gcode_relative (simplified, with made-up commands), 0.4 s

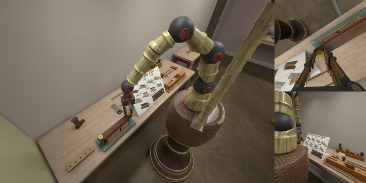R 446 277 123, 1 -1 -100, 67 75 0, 30. Base. Camera 104 758 914, 35 -63 -69, -86 -51 2

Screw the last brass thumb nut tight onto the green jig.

G91 G1 X-0.1 Y0.0 Z-0.1 A0.3 B-0.1 C-47.0 S25.5
